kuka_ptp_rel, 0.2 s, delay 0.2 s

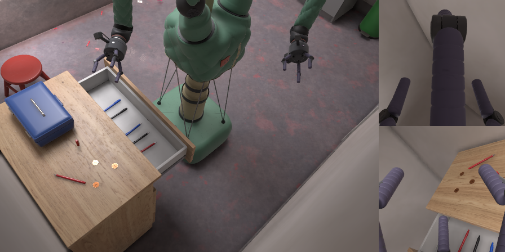R joints 123 -8 62 107 110 95 10, 22 -586 1021, 63 -77 -8, -78 -62 -8, 93. L joints 13 23 37 114 113 68 -3, 491 18 1032, 59 -81 -6, 81 59 -7, 98. Torso joints 263. Camera 749 -964 1931, -33 43 -84, 67 73 11

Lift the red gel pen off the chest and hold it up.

R: PTP_REL {A1 -2.57, A2 0.08, A3 -1.76, A4 -2.54, A5 -2.00, A6 -5.65, A7 -1.67}
R: GRIP(82.8)
L: PTP_REL {A1 -2.11, A2 2.71, A3 2.69, A4 -2.91, A5 -1.04, A6 3.87, A7 -8.25}
L: GRIP(93.0)
